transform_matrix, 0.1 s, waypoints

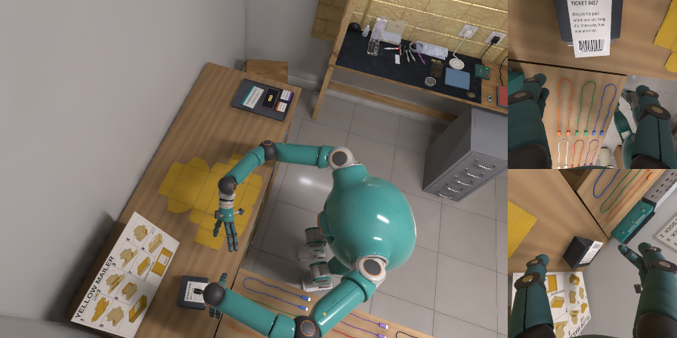R 588 43 176, 10 76 -65, -49 60 63, 126, tips 0 -75 146, 12 74 147, -12 74 147. L 609 252 166, -3 -11 -99, -28 -95 11, 126, tips 0 75 145, 12 -74 147, -12 -74 147. Base. Camera 545 423 1510, -7 -47 -88, -100 7 4
right matrix: -0.864 -0.494 0.104 0.588 -0.254 0.604 0.755 0.043 -0.436 0.626 -0.647 0.176; gripper: 0.126; thumb: 0.000 -0.075 0.146; index: 0.012 0.074 0.147; middle: -0.012 0.074 0.147
left matrix: 0.960 -0.277 -0.031 0.609 -0.278 -0.954 -0.109 0.252 0.001 0.113 -0.994 0.166; gripper: 0.126; thumb: 0.000 0.075 0.145; index: 0.012 -0.074 0.147; middle: -0.012 -0.074 0.147
base: 0.000 0.000 0.000

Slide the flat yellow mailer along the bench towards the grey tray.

right matrix: -0.801 -0.594 0.080 0.588 -0.386 0.613 0.690 0.033 -0.458 0.522 -0.720 0.165
left matrix: 0.961 -0.276 -0.023 0.609 -0.277 -0.955 -0.109 0.252 0.008 0.111 -0.994 0.166
